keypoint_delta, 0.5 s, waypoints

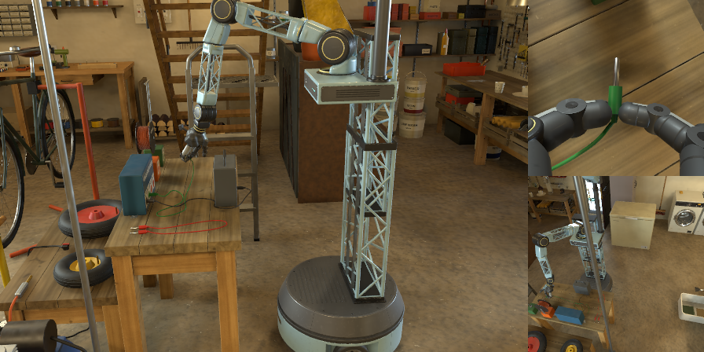R -384 777 2279, -38 89 27, 45 -8 89, 6, tips 0 -16 158, 30 101 174, 0 13 161, -30 101 173. Base. Camera 833, -1 36 93, 100 2 0

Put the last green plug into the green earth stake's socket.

R468501582493500458474503452t500520486i500496502m500469476r500496501 B500500500
